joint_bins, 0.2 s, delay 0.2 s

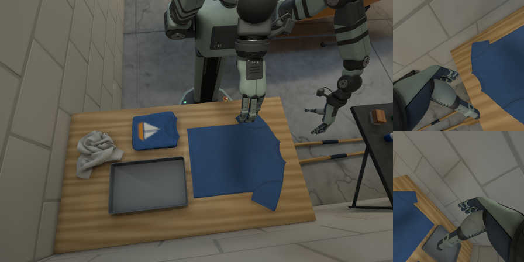R joints 157 -11 22 46 40 -69 -18, 559 -65 577, 0 0 -100, 100 0 0, 81, tips 13 -10 103, 18 89 104, 3 89 105, -11 90 102. L joints 148 10 -28 104 -28 -21 5, 506 324 241, -19 -31 -93, -95 -17 25, 81, tips 13 10 103, 18 -89 104, 3 -90 105, -11 -90 102. Torso joints 755. Base. Camera 776 -226 982, -35 7 -94, 11 99 3

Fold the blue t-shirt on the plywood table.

128 128 128 128 128 128 128 255 128 128 128 128 128 128 128 128 128 128 128 128 106 141 168 143 173 159 131 255 128 128 128 128 128 128 128 128 128 128 128 128 128 128 128 128
